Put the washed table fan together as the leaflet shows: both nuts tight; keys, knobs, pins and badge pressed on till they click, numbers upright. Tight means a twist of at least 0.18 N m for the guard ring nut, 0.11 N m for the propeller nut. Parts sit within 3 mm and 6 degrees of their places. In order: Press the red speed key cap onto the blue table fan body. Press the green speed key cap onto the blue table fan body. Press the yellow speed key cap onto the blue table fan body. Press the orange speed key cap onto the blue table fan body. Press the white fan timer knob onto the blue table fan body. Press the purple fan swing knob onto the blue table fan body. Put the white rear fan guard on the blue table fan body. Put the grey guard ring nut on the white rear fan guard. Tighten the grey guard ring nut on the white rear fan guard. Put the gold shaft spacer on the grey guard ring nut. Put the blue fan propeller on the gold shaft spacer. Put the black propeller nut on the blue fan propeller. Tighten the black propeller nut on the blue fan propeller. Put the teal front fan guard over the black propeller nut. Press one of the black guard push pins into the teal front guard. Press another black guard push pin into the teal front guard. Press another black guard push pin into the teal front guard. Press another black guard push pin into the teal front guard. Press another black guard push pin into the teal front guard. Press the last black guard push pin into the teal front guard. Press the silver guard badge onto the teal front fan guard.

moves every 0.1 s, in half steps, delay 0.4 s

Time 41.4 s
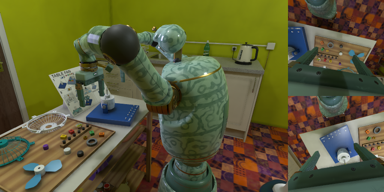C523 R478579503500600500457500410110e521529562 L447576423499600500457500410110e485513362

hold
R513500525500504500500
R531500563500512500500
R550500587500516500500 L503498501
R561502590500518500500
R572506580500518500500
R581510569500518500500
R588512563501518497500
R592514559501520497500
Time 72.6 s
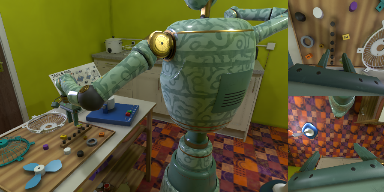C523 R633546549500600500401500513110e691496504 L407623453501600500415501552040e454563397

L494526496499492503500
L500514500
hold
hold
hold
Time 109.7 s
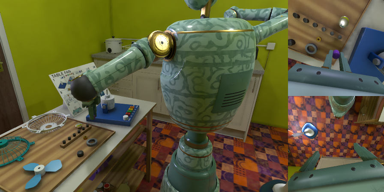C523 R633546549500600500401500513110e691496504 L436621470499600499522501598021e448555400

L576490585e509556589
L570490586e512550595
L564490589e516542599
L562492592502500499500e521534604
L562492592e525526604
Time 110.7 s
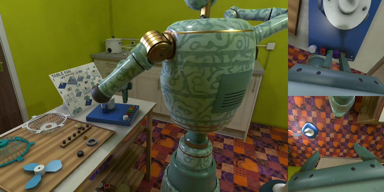C523 R633546549500600501401500513110e691496504 L474617515500600499522501598021e455577447

L507524510
L499516498
hold
hold
hold
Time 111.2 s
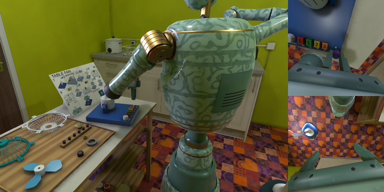C523 R633546549500600500401500513110e691496504 L483622528500600500522501598021e463580460

L499516498
L499534498
L499538498
L499532498
L499526498
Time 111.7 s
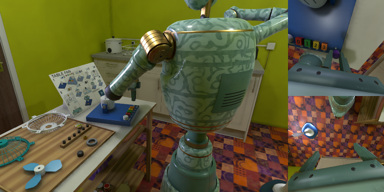C523 R633546549500600500401500513110e691496504 L483624528500600500522500598021e464581460

L500522500
L500522500
L500522500
L500518500
hold
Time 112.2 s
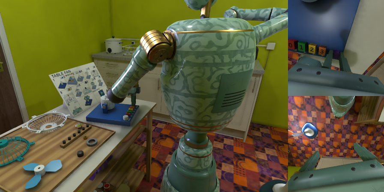C523 R633546549500600500401500513110e691496504 L483631528500600500522500598021e467584458

hold
hold
L499504498e505506497
L499496498
L500492500
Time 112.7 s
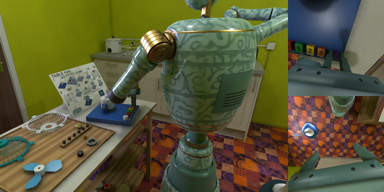C523 R633546548500600501401500513110e691496504 L483633528500600500522500598021e468584458

L500490500
hold
hold
L498492501
L498496501
hold
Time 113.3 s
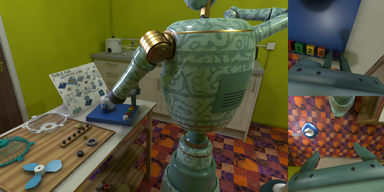C523 R633546549500600500401500513110e691496504 L483633528500600500522500598021e468585458

hold
hold
L499496498500500500512
hold
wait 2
L500488500
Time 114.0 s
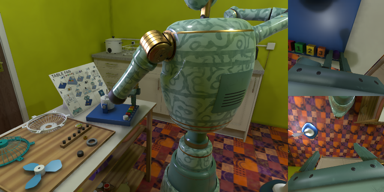C523 R633546549500600500401500513110e691496504 L483633528500600500522500598021e468585458

L500468500
L499448498
L501438497
L499446498
L500472500
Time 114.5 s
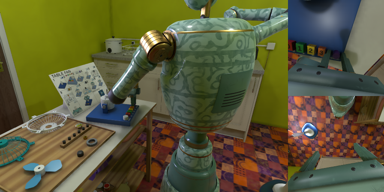C523 R633546549500600500401500513110e691496504 L483632528500600500522500598033e468585458

hold
hold
hold
Le491492500
L502500499e469470504
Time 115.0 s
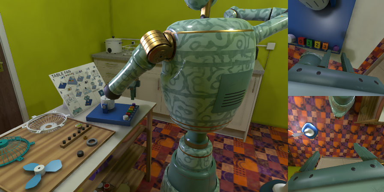C523 R633546549500600500401500513110e691496504 L483620528500600500522500598033e462580460

Le453448508
Le452440511
Le457438513
L501500497e462436514
L501498497499502498500e466436517
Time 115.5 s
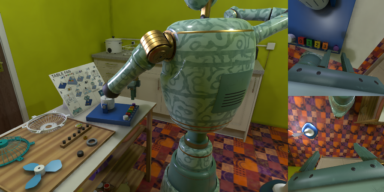C523 R633546549500600500401500513110e691496504 L483620528499600500522500598033e457574462

Le471436519
L499500498e477436521
Le482434522
Le487434524
Le493436526
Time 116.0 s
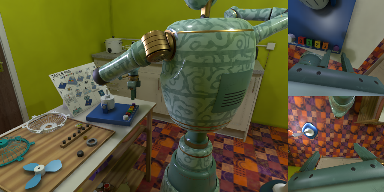C523 R633546549500600500401500513110e691496504 L483620528499600500522500597033e449560465

L499498498e496442524
Le498466514
hold
hold
hold
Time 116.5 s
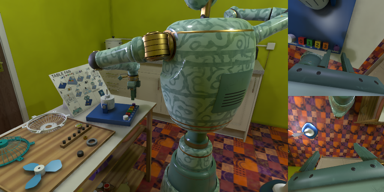C523 R633546549500600500401500513110e691496504 L483620528500600500522500597033e445543471

L473486469504476500492
L445470438511452499500
L430462423513444498500
L430462423513444500500
L432464427513444503500
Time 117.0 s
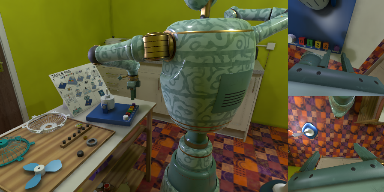C523 R633546549500600500401500513110e691496504 L481619526500600501516499599025e443538470

L433466428511444504500
L428466427510442506500
L423468427510442506500
L415476433511440508500
L407488444510438511500
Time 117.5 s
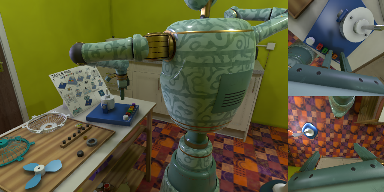C523 R633546549500600500401500513110e691496504 L464610508496599512470487595025e434533445

L400504456508436512500
L394516468508438512500
L391526479506440513500
L391532483504442513500
L393534487503444514500
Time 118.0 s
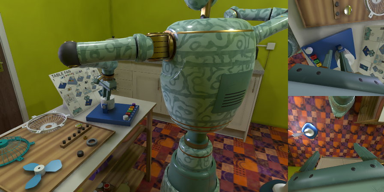C523 R633546548500600500401500513110e691496504 L442604491481597516426475563025e435528417

L395534487501446515500e491506540
L395534487501444515500
L398536488501446515500
L414546489497454513500
L436550492498466510500
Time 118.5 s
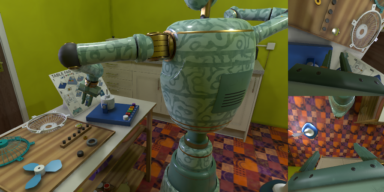C523 R633546549500600501401500513110e691496504 L411613485462592504408462510025e435530418

L467542496498482505500
L490528498499494503500
hold
L503504501
hold
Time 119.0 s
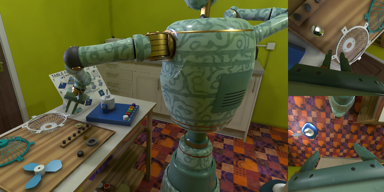C523 R633546549500600500401500513110e691496504 L391624482455588488414453478025e434535431

hold
L485520496
L470538493
L469542491
L479534495
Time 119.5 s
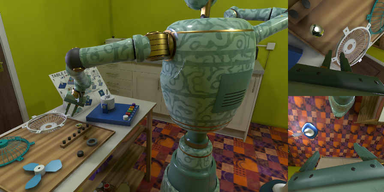C523 R633546549500600500401500513110e691496504 L391626482455588488415453477025e434536432

L491520496
L497506499
hold
L500498500500500500475
hold
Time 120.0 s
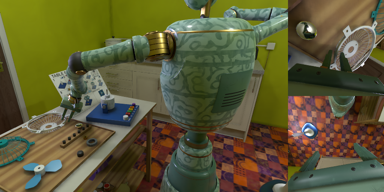C523 R633546549500600500401500513110e691496504 L385634481455588488415453478025e435540436

hold
hold
hold
hold
hold
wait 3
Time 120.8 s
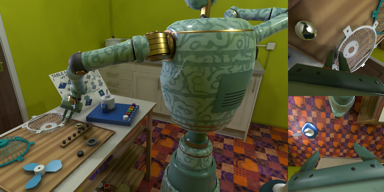C523 R633546549500600500401500513110e691496504 L385634481455588488415453477006e435541437

L500476500
L500448500
L506420499
L514400497500498500500e495452458
L534394496500496500500
L552400496498494501500
L564408499498492501500
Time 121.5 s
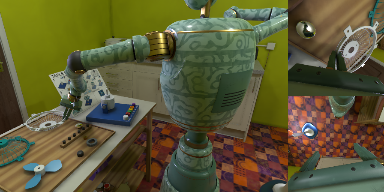C523 R633546549500600500401500513110e691496504 L385629481455588488415453478006e434539434

L571416507498492501500
L578430521500492500500
L583444537500494500500
L587458553498494501500
L588470563498494501500
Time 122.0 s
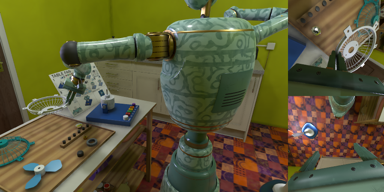C523 R633546549500600500401500513110e691496504 L397602480455588486416453473006e434527421

L590476569499494498500e496482585
L590478569499494498500
L589478567498494501500
L589480567498494501500
L589478567500494500500
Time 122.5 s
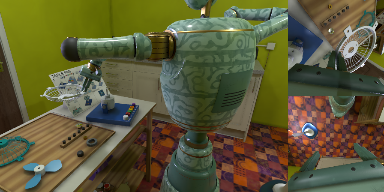C523 R633546549500600500401500513110e691496504 L417590490456588483418453469006e433526430

L589478567500492500500
L589478565500494500500
L586480564500494500500
L575496556
L561512546501496502500
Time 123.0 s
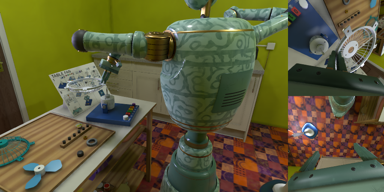C523 R633546549500600500401500513110e691496504 L443584510458588480420453463006e438518461

L534522523
L511522508
L500514500
hold
hold
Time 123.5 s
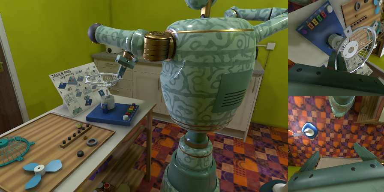C523 R633546549500600500401500513110e691496504 L463583525458588478422453459006e448515480

hold
L500518500
L498536501500498500500
L500546500
L500544500
